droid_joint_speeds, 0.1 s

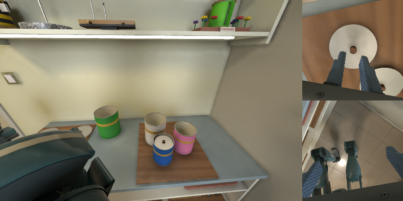R joints 130 52 -102 115 -60 98 -117, 361 -208 302, 0 0 -100, 0 -100 0, 110. L joints 98 132 -97 52 -93 86 -147, -106 769 69, 0 0 -100, 92 39 0, 24. Torso joints 268. Base. Head 41 27. Camera 98 60 513, 67 58 -45, 66 -76 0

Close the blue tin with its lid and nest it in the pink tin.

[0.00, 0.00, 0.00, 0.00, 0.00, 0.00, 0.00, 0.00, 0.06, -0.02, -0.08, -0.05, -0.01, -0.05, -0.02, 0.78, 0.000, 0.000, 0.000, 0.00, 0.00, 0.00]
